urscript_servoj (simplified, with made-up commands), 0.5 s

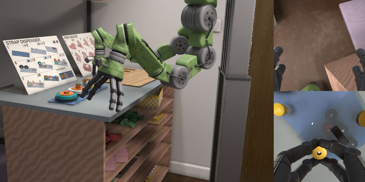R joints -5 23 27 69 105 165 158, 584 -153 49, 0 0 -100, 65 -76 0, 0, tips 19 -7 146, 18 6 145, -18 7 146, -18 -5 147. L joints 45 -10 63 78 129 136 -130, 425 542 133, 30 30 -91, 82 -57 8, 126, tips 18 74 147, 18 -74 147, -18 -74 147, -18 74 147. Torso joints 676. Base. Camera 182 1621 449, 10 -96 -24, -99 -11 3
right: servoj([-0.0846, 0.4050, 0.4651, 1.2005, 1.8257, 2.8875, 2.7656])
right: rq_move(255)
right: set_thumb([0.019, -0.007, 0.146])
right: set_index([0.018, 0.006, 0.145])
right: set_middle([-0.018, 0.007, 0.146])
right: set_ring([-0.018, -0.005, 0.147])
left: servoj([0.7883, -0.1709, 1.1046, 1.3661, 2.2546, 2.3743, -2.2714])
left: rq_move(0)
left: set_thumb([0.018, 0.074, 0.147])
left: set_index([0.018, -0.074, 0.147])
left: set_middle([-0.018, -0.074, 0.147])
left: set_ring([-0.018, 0.074, 0.147])
set_torso([0.676])
set_base([0.000, 0.000, 0.0000])

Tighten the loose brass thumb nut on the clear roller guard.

right: servoj([-0.0860, 0.3995, 0.4706, 1.2015, 1.8268, 2.8827, 2.9202])
right: rq_move(212)
right: set_thumb([0.019, -0.018, 0.146])
right: set_index([0.018, 0.020, 0.146])
right: set_middle([-0.018, 0.019, 0.146])
right: set_ring([-0.018, -0.019, 0.146])
set_base([0.000, 0.000, -0.0002])
